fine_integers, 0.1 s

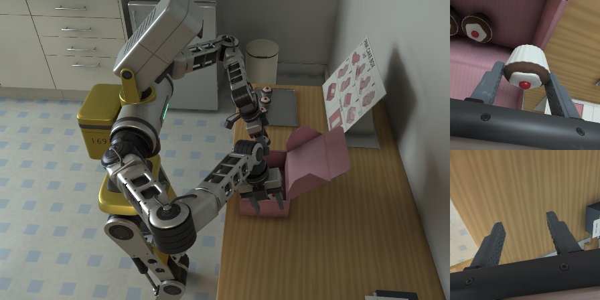R 425 -204 233, 31 0 -95, 95 1 31, 57. L 412 163 145, 40 2 -92, -4 100 0, 56. Base. Camera 377 -956 1140, -7 73 -68, 100 9 -1
42531,-20366,23263,20415,20680,3239,5660,41187,16330,14531,-597,27294,178,5618,0,0,0

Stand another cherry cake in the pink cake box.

42527,-20372,23278,20416,20684,3251,5660,40217,11254,13840,-385,27473,12,5230,-3,0,0
